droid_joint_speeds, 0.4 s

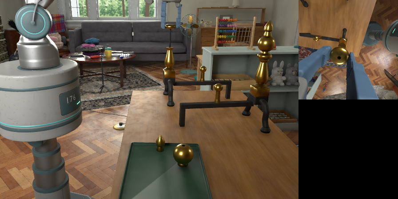R joints -33 23 95 1 66 -70, 474 299 344, -6 -2 -100, -97 -22 6, 47. Torso joints 247. Base. Camera 765 -894 439, -28 90 -34, 96 29 0

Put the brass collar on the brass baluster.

[-0.01, 0.15, 0.15, -0.02, -0.28, 0.02, 0.58, 0.000, 0.000, 0.000, 0.000]
